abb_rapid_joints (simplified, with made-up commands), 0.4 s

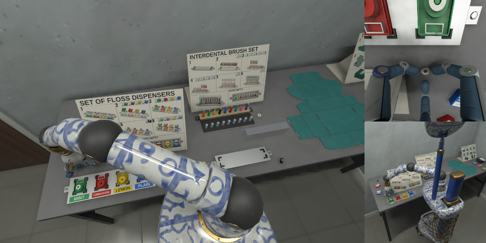R joints -60 69 -2 59 2 52 -4, 373 520 15, 0 0 -100, 48 88 1, 30, tips 0 -23 132, 20 11 132, -19 11 132. Torso joints 568. Base. Head -10 57. Camera 10 139 799, 54 -10 -83, -17 -98 0
MoveAbsJ [-60.0,68.8,-2.1,59.0,2.4,51.9,-3.7], v10, fine, tool0;
g_MoveTo 29.7;
Set_thumb [0.0,-23.1,132.2];
Set_index [20.0,11.3,132.5];
Set_middle [-19.4,11.4,132.1];
Set_torso [567.8];
Set_base [0.0,0.0,0.0];
Set_head [-10.0,56.6];

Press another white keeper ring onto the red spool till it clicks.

MoveAbsJ [-60.0,70.2,-2.0,58.4,2.4,50.9,-3.6], v40, fine, tool0;
g_MoveTo 29.6;
Set_index [20.1,11.3,132.4];
Set_middle [-20.0,11.8,132.0];
Set_base [0.0,-0.1,0.0];
